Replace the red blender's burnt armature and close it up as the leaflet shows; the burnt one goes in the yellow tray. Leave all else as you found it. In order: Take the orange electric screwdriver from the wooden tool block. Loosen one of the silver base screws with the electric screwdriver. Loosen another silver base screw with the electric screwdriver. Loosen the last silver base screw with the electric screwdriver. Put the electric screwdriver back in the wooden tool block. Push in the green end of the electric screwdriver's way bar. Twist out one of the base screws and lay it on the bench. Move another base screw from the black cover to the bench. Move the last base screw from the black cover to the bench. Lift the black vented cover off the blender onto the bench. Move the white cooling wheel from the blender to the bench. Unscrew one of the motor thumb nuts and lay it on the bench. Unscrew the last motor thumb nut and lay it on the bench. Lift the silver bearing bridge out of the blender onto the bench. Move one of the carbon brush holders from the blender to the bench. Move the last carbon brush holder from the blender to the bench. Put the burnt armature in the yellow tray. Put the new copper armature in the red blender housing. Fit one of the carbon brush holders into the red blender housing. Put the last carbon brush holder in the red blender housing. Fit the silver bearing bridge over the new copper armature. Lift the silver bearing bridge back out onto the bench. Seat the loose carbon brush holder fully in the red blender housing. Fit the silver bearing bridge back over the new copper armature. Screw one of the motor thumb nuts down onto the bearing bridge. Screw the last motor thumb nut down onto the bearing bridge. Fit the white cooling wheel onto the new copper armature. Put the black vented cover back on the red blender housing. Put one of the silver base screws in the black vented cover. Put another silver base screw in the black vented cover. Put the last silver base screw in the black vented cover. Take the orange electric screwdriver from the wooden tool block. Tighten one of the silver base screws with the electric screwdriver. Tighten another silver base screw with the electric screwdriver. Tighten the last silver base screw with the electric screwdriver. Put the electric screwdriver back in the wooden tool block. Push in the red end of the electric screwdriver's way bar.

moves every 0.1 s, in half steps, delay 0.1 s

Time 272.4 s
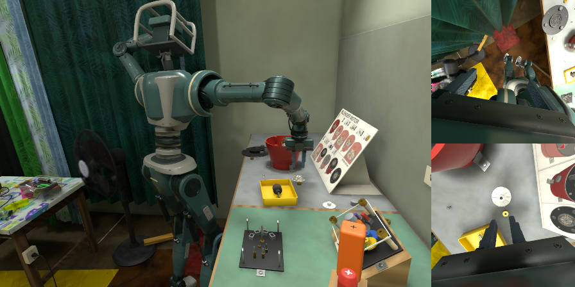C518 R582622501500600500597500475027e547530446 L444512621499600500569501428110e372479622

R501562490500494500500
R499536498
hold
R500500500
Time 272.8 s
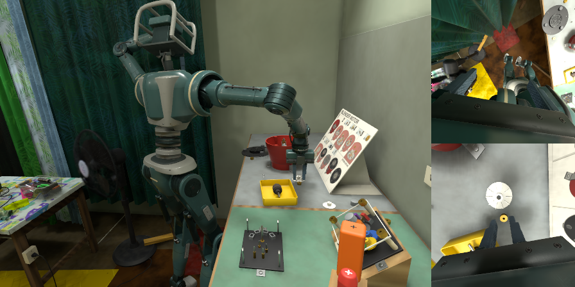C518 R583633499500600500598500479027e549535447 L444512621499600500569501428110e372479622

hold
R500502500
R500514500
R502528499
R500530500
